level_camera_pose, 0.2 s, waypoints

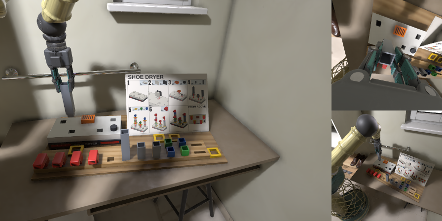R -381 349 745, 0 100 0, 99 0 17, 31. Camera 633, 3 51 86, 100 -6 0
R405587436500600500599500517031

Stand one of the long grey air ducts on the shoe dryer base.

R395590443500600501599500517024
